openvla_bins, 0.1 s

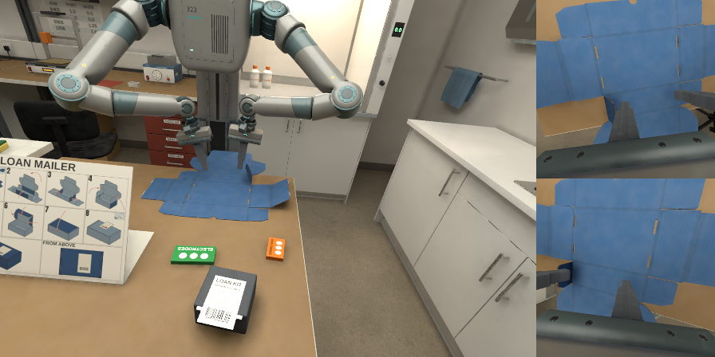R -266 -49 1085, 17 84 51, -99 14 9, 0. L -119 -55 1079, -21 84 51, -98 -18 -10, 0. Base. Camera 1388, 9 -85 -52

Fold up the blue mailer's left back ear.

103 127 127 128 122 138 0 123 132 130 128 124 135 1 128 128 128
